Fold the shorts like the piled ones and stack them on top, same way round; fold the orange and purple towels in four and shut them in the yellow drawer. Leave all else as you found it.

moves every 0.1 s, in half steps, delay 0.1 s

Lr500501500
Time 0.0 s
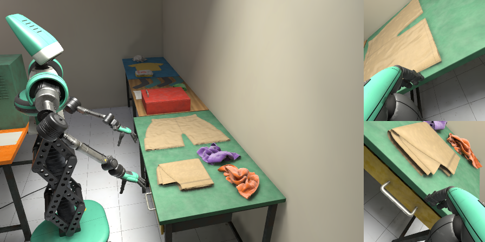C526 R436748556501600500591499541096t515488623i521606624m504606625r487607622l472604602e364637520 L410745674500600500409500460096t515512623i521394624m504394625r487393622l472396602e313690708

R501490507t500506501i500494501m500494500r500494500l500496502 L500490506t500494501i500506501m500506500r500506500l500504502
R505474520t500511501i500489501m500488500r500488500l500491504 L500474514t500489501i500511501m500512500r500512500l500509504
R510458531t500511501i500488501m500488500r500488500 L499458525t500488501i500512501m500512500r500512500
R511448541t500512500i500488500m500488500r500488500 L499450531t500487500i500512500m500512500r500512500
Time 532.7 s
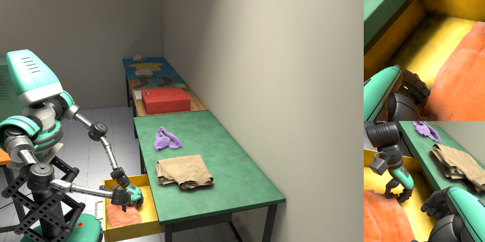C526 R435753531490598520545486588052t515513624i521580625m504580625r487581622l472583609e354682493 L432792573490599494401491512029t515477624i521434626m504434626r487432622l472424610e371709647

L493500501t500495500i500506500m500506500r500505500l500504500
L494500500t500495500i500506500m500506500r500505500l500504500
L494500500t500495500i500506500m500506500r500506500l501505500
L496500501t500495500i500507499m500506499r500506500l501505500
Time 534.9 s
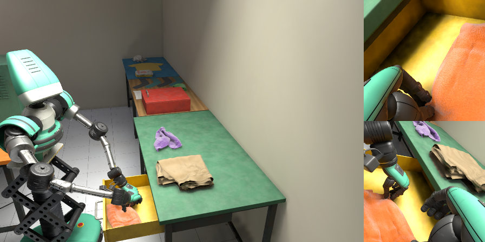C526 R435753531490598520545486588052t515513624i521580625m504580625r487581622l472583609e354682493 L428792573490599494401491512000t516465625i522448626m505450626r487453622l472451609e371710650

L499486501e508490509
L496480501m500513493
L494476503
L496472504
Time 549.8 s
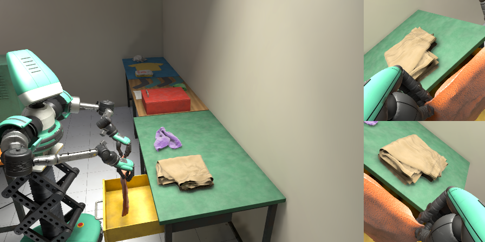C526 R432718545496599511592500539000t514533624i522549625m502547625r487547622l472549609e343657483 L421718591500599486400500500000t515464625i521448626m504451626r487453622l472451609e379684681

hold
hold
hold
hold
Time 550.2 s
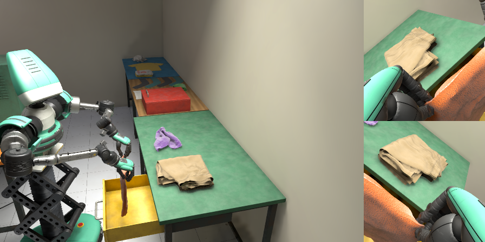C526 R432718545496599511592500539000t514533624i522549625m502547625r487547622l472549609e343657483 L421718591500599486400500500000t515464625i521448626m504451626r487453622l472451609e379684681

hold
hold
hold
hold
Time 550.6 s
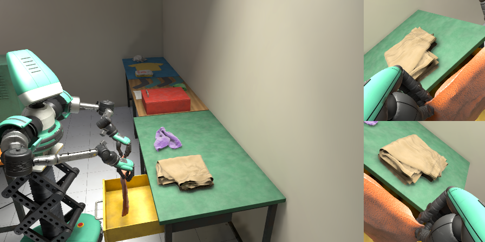C526 R432718545496599511592500539000t514533624i522549625m502547625r487547622l472549609e343657483 L421718591500599486400500500000t515464625i521448626m504451626r487453622l472451609e379684681

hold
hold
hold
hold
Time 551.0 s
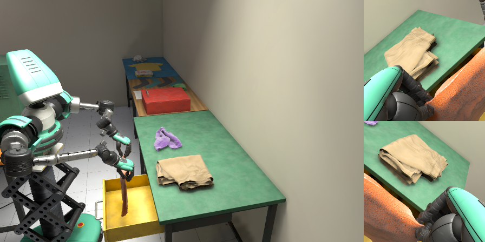C526 R432718545496599511592500539000t514533624i522549625m502547625r487547622l472549609e343657483 L421718591500599486400500500000t515464625i521448626m504451626r487453622l472451609e379684681

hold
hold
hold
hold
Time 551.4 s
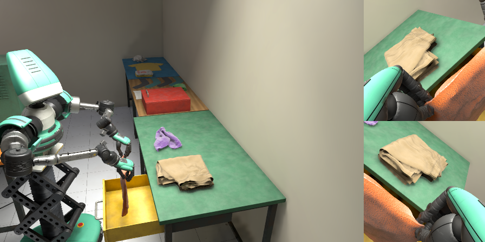C526 R432718545496599511592500539000t514533624i522549625m502547625r487547622l472549609e343657483 L421718591500599486400500500000t515464625i521448626m504451626r487453622l472451609e379684681

R490500498 L490498498
R480504497 L480500497
R472508493 L472502493
R468510492 L468502492
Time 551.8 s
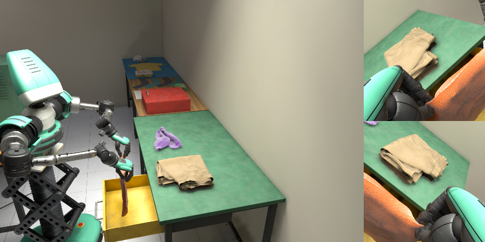C526 R430719545496599511592500539000t514533624i522549625m502547625r487547622l472549609e340657482 L418719591500599486400500500000t515464625i521448626m504451626r487453622l472451609e379685681

R466512493 L468504492
R466514493 L469506493e502500496
R469516493 L469508493
R471518492 L469510493
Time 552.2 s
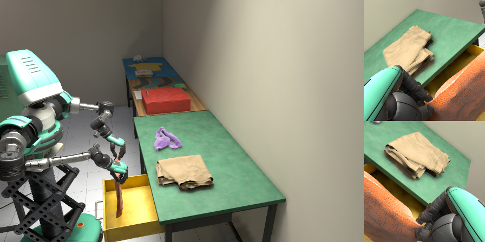C526 R423722543496599511592499539000t514533624i522549625m502547625r487547622l472549609e334660479 L412720589500599486400500500000t515464625i521448626m504451626r487453622l472451609e379686680

R469522493 L469518493
R469524493500500503500 L471524492
R479526495 L479528495
R490528498 L490528498
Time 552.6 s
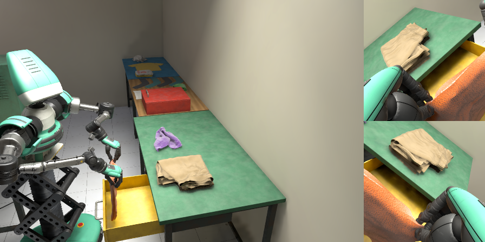C526 R416727542495599511592500539000t514533624i522549625m502547625r487547622l472549609e330662477 L405724587500599486400500500000t515464625i521448626m504451626r487453622l472451609e379689679

R504530502e511496503 L506530503
R517530503e521498508 L517530506
R524528505e529500511 L522528506
R522526506500500497500 L524526505500498497500e497502506
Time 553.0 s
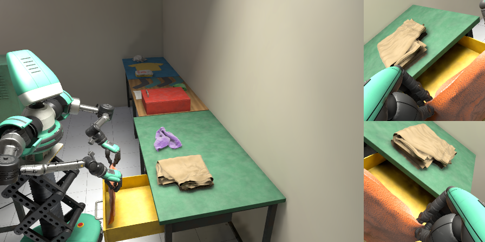C526 R418733542495599511592500539000t514533624i522549625m502547625r487547622l472549609e334662479 L407730588500599486400500500000t515464625i521448626m504451626r487453622l472451609e377691680

R524526505 L522528506
R527522505502500496500 L525520506500500497500
R524526505 L524526508500500497500
R525522506500500497500 L527524508
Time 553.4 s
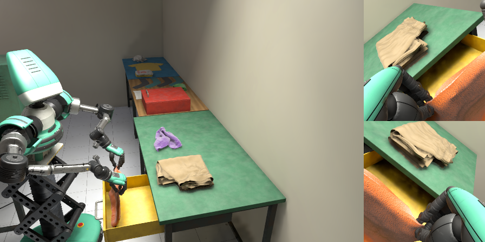C526 R423739543496599512592499539000t514533624i522549625m502547625r487547622l472549609e340662481 L412736589501599487400501500000t515464625i521448626m504451626r487453622l472451609e377692681

R525522506502500496500 L527522508500500497500
R527522505 L525522506
R525522504 L525524506499500496500
R525524506502500496500 L524524505
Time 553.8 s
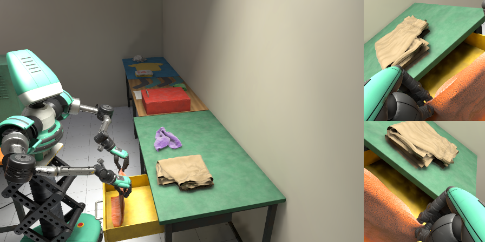C526 R429744545498599513592497539000t514533624i522550625m502547625r487547622l472549609e345664484 L418741590503599487400503500000t515464625i521448626m504451626r487453622l472451609e376693682

R525524506 L525522506499500496500
R524524505502500496500 L525522506500500494500
R524522505502500496500 L525524506
R524524505502500496500 L524524505500500497500
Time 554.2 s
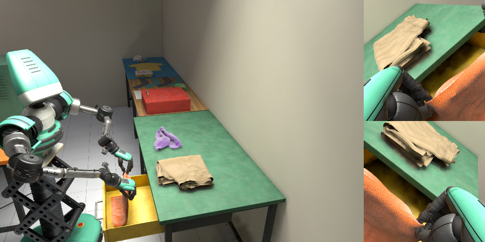C526 R435750546500599514592494539000t514533624i522550625m502547625r487547622l472549609e350667487 L424747592506599487400506500000t515464625i522448626m504451626r487453622l472451609e375695682

R527522505502500496500 L524522505499500496500e500502500
R527522505502500496500 L525522506
R527522505 L527522508500500494500
R525524506502502496500 L524522508
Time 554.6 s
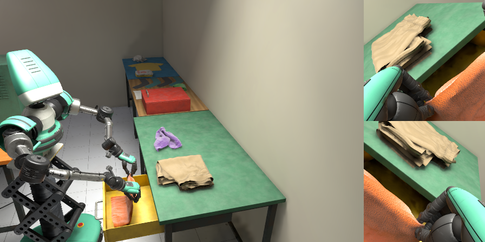C526 R440755547503599515591491540000t514533624i522550625m502547625r487547622l472549609e354670491 L429752593508599486400508500000t515464625i522448626m504451626r487453622l472451609e375696681

R524524505 L524522508499500496500
R525522504500500494500 L525522506499500496500
R527522505 L525524506502500496500
R527520505502500496500 L525522506502500496500
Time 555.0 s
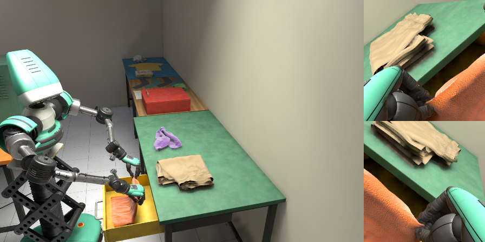C526 R446760549506599515591489539000t514533624i522550625m502547625r487547622l472549609e358674495 L435757594511598486401511500000t515464625i522448626m504451626r487453622l472451609e374698680

R521516505 L521516505499500496500
R514512503502500496500 L514510503
hold
R501502499 L500500500
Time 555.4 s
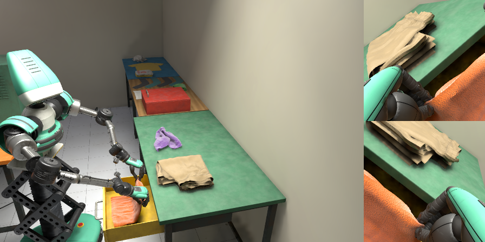C526 R450763550508598517591486539000t514534624i522550626m502547625r487547622l472549609e360677498 L439760595513598486401514500000t515463625i522447626m504451626r487453622l472451609e374699679

hold
hold
hold
hold
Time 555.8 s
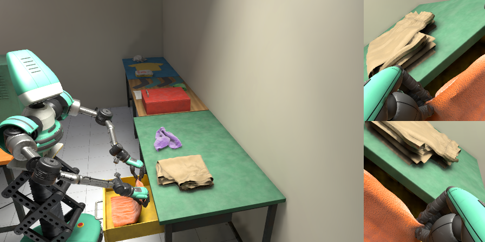C526 R450763550508598517591486539000t514534624i522550626m502547625r487547622l472549609e360678498 L439760595514598486401514500000t515463625i522447626m504451626r487453622l472451609e374699679

hold
R497506500 L499506501
R497514500 L497514500
R496520498e505504506 L496520498e500502494
R493520498e504502504 L493520498
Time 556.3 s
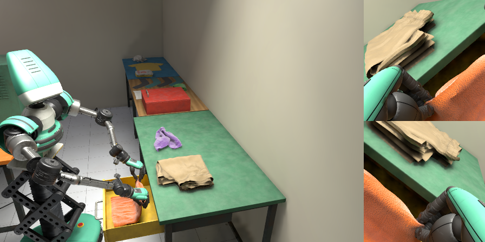C526 R450766550508598517591486539000t514534624i522550626m502547625r487547622l472549609e360678499 L439763595513598486401514500000t515463625i522447626m504451626r487453622l472451609e374699679

R486516497498500504500 L487516498500500503500
R480512497498500507500 L480512497501500507500
R478506494496500507500 L476506495501500507500
R472506493496500507500 L473506495500500508500
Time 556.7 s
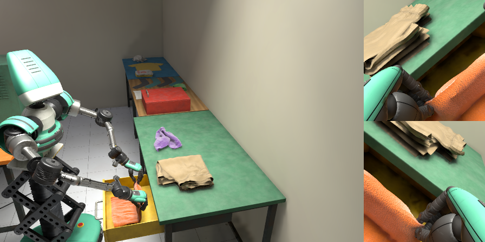C526 R446769549504599515591490539000t514534624i522550625m502547625r487547622l472549609e360678498 L435766594510599487400510500000t515464625i522448626m504451626r487453622l472451609e374701678

R473506495497500508500 L473508495500500508500
R473506495497500508500 L476506495500500508500
R476506495497500508500 L475508494500500508500
R476508495497500508500 L476508495500500508500
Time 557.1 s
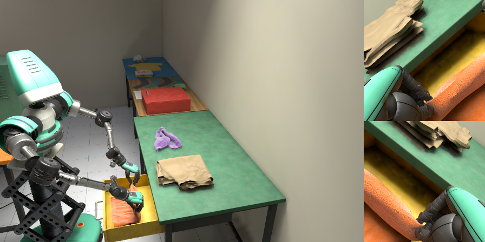C526 R440771547499599512592496539000t514533624i522550625m502547625r487547622l472549609e359676496 L429768593504599486400504500000t515464625i522448626m504451626r487453622l472451609e373702678

R475508496497500508500 L476508495500500508500
R476506495497500508500 L478506494500500508500
R482504495497500506500 L482504495501500507500
R487504498498500504500 L486502497500500506500
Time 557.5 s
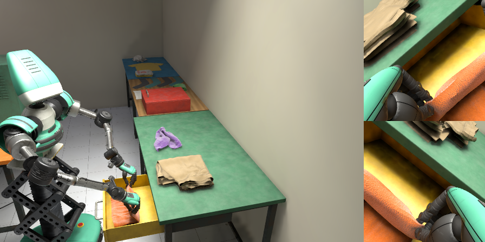C526 R436772546493599510592502539000t514533624i522550625m502547625r487547622l472549609e358676495 L424769592498599486400498499000t515464625i522448626m504451626r487453622l472451609e373703678

R492502500
hold
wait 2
L500500500
hold
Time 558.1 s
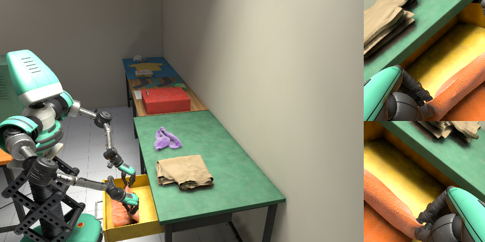C526 R435773546492599510592503539000t514533624i522550625m502547625r487547622l472549609e357675495 L423770592497599486400497499000t515464625i522448626m504451626r487453622l472451609e372703678

hold
R496500498 L494500500e503494500
R490500498 L487500498
R483500497 L482500498
R477502496500500497500 L476502498
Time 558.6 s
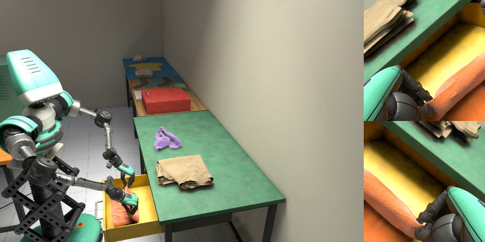C526 R433773546492599510592503539000t514533624i522550625m502547625r487547622l472549609e356675494 L421770591497599486400497500000t515464625i522448626m504451626r487453622l472451609e372702678

R475504496 L475504496
R476504498501500499500e478512482 L475506496
R479504498503500497500 L475508496
R479506495 L476510498
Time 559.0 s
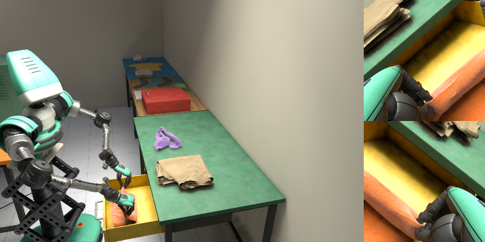C526 R428774545495599511592501539000t514533624i522550625m502547625r487547622l472549609e352677490 L416771591497599486400497499000t515464625i522448626m504451626r487453622l472451609e371704679

R477506496502500496500 L476510495
R479508498 L476512495
R479512495501500499500 L477516496
R483512497502498496500 L480516497
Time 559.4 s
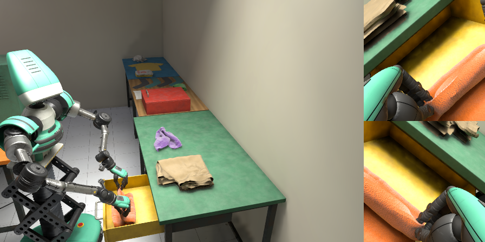C526 R424776544497599512592498539000t514533624i522550625m502547625r487547622l472549609e348679487 L411774590497599486400497500000t515464625i522448626m504451626r487453622l472451609e370706679

R484514498 L483518497
R487516498501500499500 L484518498e499504496
R489516497 L487520498
R490518495501500499500 L490522498
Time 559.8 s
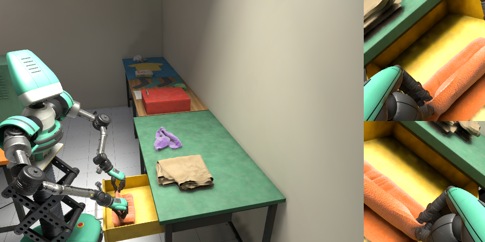C526 R421779543498599513592496539000t514533624i522550625m502547625r487547622l472549609e345682486 L408778589497599486400497499000t515464625i522448626m504451626r487453622l472451609e369708678

R493520498500500497500 L490524498
R494522500 L492524497
R494518500 L493522498
R499512499501500499500 L497518500
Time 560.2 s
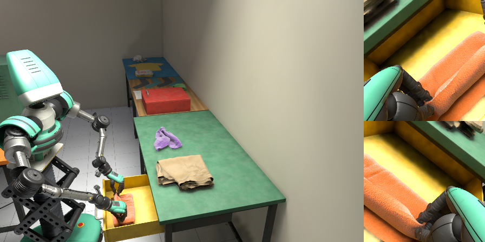C526 R420783543500599513592495539000t514534624i522550625m502547625r487547622l472549609e344685487 L406783589497599486400497500000t515464625i522448626m504451626r487453622l472451609e368710677

R499508499 L500508500
L500502500
hold
hold
R499496501502500496500 L499496501500500497500
